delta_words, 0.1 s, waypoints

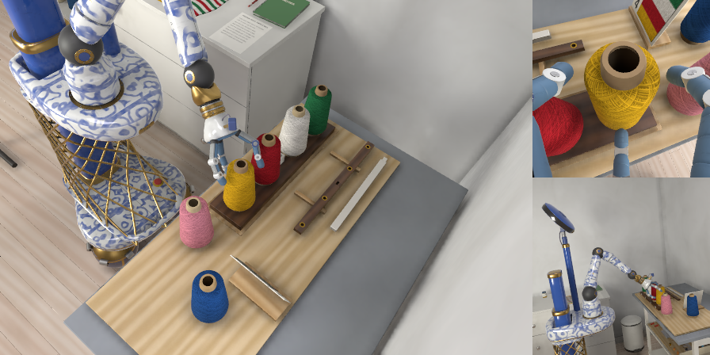R -5 840 602, 40 63 -67, -91 36 -21, 103, tips 0 -62 146, 49 31 147, -51 30 147. Base. Camera 1794, 7 82 57, 100 -8 0

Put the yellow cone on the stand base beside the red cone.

R right 0 open 12t500496500i508503499m499501500 B500500500
